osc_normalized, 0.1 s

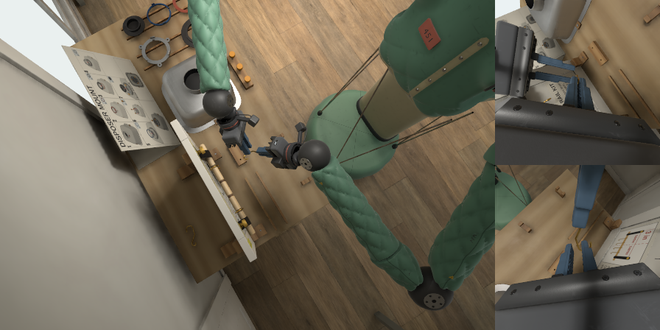R 664 -85 211, -10 60 -80, 58 69 44, 17. L 632 -48 231, 47 -51 -72, -29 68 -67, 3. Base. Camera 769 112 1261, -7 -14 -99, -86 51 -1

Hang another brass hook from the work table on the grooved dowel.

[0.022, -0.038, 0.029, 0.000, 0.000, 0.000, 0.70, 0.007, 0.005, 0.004, 0.009, 0.016, -0.015, 1.00, 0.000, 0.000, 0.000]
